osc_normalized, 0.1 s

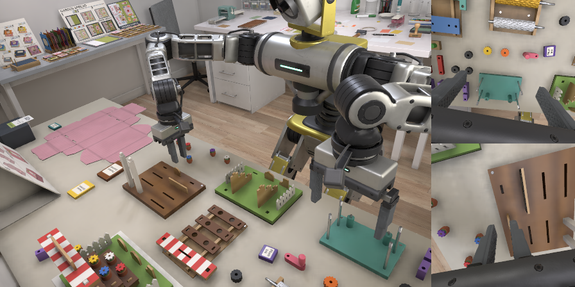R 410 -171 87, 0 0 -100, 99 12 0, 22. L 380 344 198, 0 0 -100, 0 -100 0, 110. Base. Camera 770 544 617, -48 -69 -54, -77 63 -12

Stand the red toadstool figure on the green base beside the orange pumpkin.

[0.010, -0.017, -0.050, 0.000, 0.000, 0.000, 0.60, 0.000, 0.000, 0.000, 0.000, 0.000, 0.000, -1.00, 0.000, 0.000, 0.000]
